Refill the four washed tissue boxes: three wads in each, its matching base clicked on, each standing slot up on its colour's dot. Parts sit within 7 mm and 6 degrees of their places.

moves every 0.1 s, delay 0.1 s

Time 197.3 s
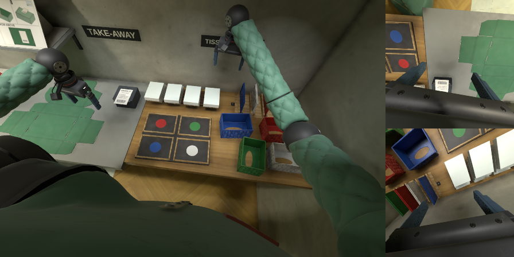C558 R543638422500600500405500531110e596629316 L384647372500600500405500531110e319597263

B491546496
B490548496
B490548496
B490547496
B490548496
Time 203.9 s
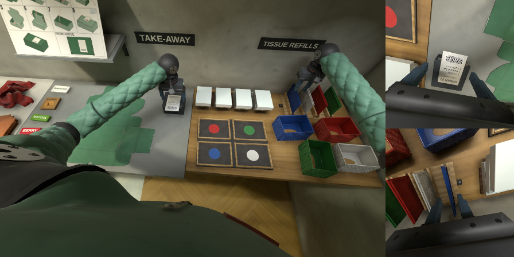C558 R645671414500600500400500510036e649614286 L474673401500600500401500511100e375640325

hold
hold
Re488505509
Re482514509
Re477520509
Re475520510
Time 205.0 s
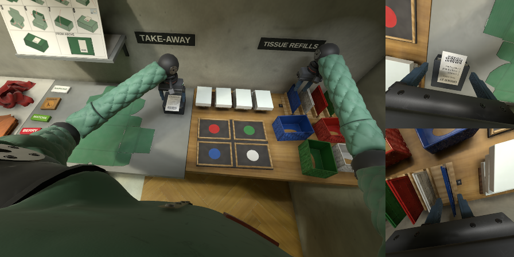C558 R645671414499600500400499510036e638627287 L474673401500600500401500511100e375640325

hold
R500507499
R499515500500499499500
R499519500
R500517500
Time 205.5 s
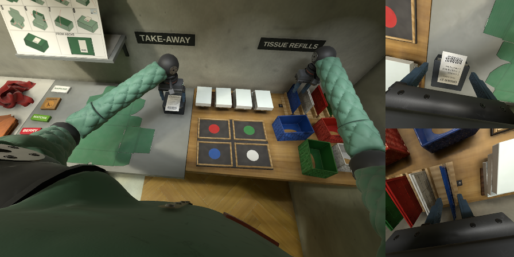C558 R645676415500600500400500509036e637628287 L474673401500600500401500511100e375641325

R500514498
R499509498
R500504499
R500500499
hold
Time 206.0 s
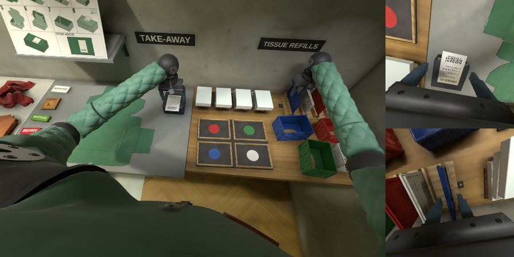C558 R645682415500600500400501509036e636629287 L474673401500600500401500511100e375640325

R500498499501500500470
hold
hold
hold
hold
hold
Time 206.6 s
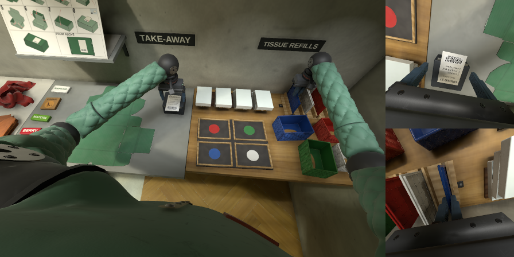C558 R645682415501600500400501509008e636629287 L474673401500600500401500511100e375640325

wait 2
R500485498
R500471498500500501500
R499460499501503502500
R498458498502506503500
R494453496505510504500
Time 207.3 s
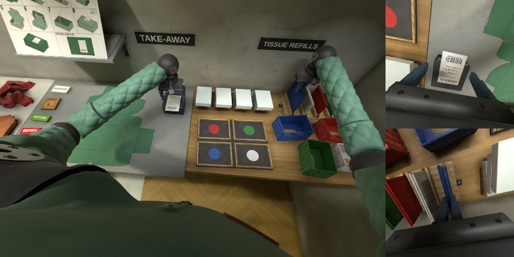C558 R644672414500600501401500511008e638628287 L474673401500600500401500511100e375640325

R489450493507514505500
R482456488507516507500
R476463484507516507500
R469477479507516507500
R462486475507516507500
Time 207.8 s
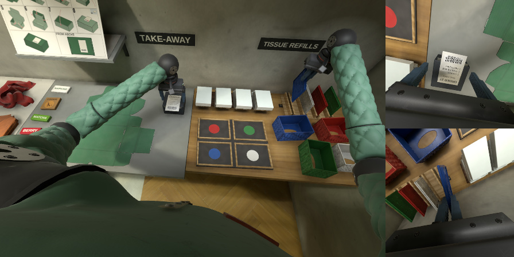C558 R637649410492599513407488534008e639631281 L474673401500600500401500511100e375640325

R457497470507516507500
R456504469507515506500
R455511468506514506500
R456513468506513506500
R457514469506512505500
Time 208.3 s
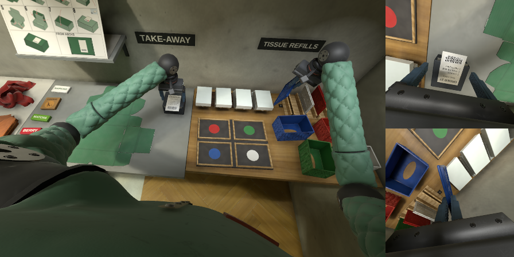C558 R615648396487595529422472556008e631649265 L474673401500600500401500511100e375641325

R457515469505512505500
R456514469505513505500
R457514469506513505500
R457514468506512505500
R457514467506512506500
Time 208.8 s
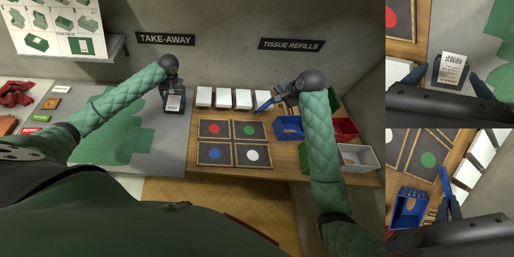C558 R590657379488589543442458570008e612669243 L474673402500600500401500511100e376641326

R457514468506513506500
R457514468506513505500
R458513469505512505500
R459513469505512505500
R458514468506513505500
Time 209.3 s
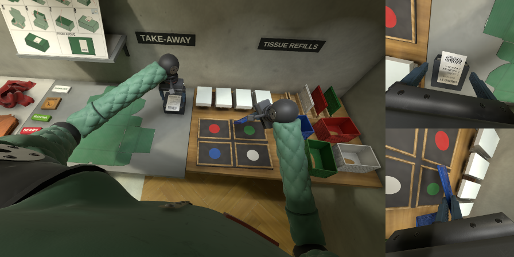C558 R569664365490584554461447575008e595678226 L475673402500600500401500511100e376641326

R457514468506513505500
R457513468506513505500e451508457
R458513468506513505500
R460514469506512505500
R462512471506511505500
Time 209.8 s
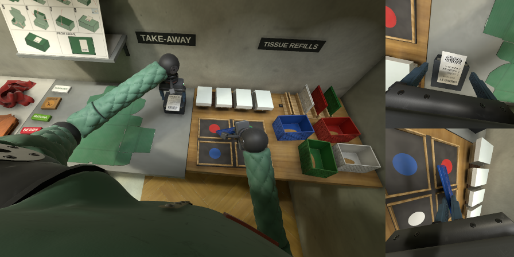C558 R544672348498576565487435575008e563683196 L475673402500600500401500511100e377641327

R469510476505509504500e460494465
R476508480503508503500e468493474
R480507483503506503500
R483505486503505502500
R490503491502503501500
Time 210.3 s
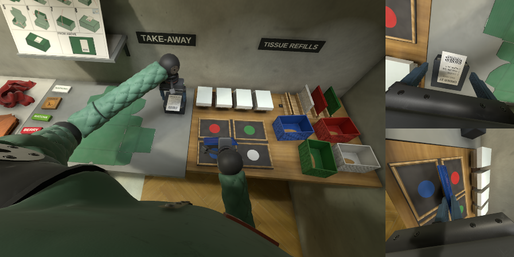C558 R530677337503571570502429571008e546679179 L476674403500600500401500511100e378641327

hold
hold
hold
hold
hold
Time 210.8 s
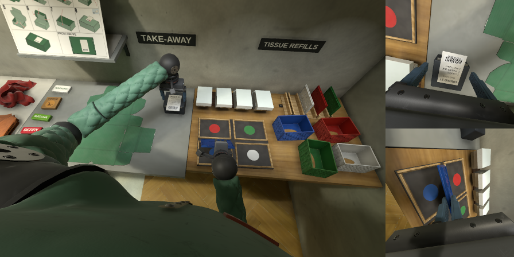C558 R528678336504570571504429570008e545678178 L476673403500600500401500511100e378641327

R502499498
hold
hold
hold
R501506499499500500500
R500514499
